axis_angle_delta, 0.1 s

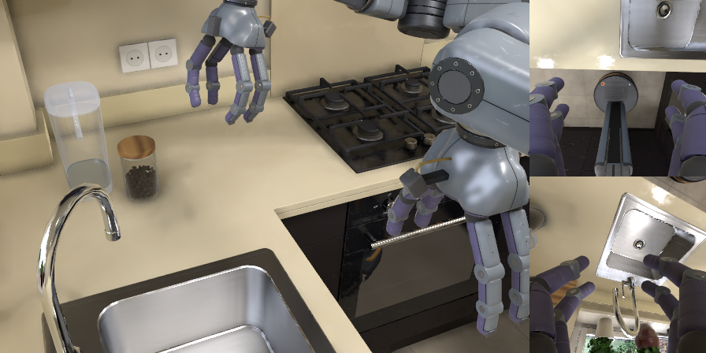R 658 -499 374, 25 12 -96, -39 92 2, 78, tips 22 -50 176, 22 47 176, -22 47 176, -22 -47 176. L 535 -11 370, 0 0 -100, 0 -100 0, 151, tips 22 88 176, 22 -88 176, -22 -88 176, -22 88 176. Camera 926 353 826, -31 -76 -56, -93 38 0

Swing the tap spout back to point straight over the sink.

right position: 4.8 1.8 0.8; rotation: 0.05 -0.63 0.78 7.1; gripper: 5.8; thumb: 0.0 1.0 -0.1; index: 0.0 -1.8 -0.3; middle: 0.0 -1.8 -0.3; ring: 0.0 1.8 -0.3
left position: 0.0 0.0 0.0; rotation: -0.47 0.75 -0.46 0.1
